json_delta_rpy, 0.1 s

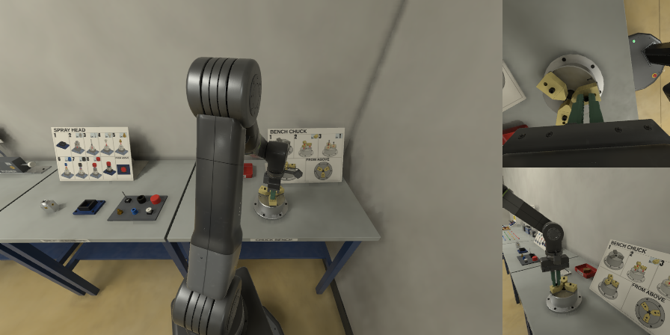R 350 -333 974, 0 0 -100, -82 57 0, 8. Base. Camera -90 -36 1543, 72 -32 -62, -40 -92 0

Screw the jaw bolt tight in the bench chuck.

{"arm": {"rotation": {"roll": -0.2, "pitch": -0.2, "yaw": -12.6}, "grip": 0.00}}
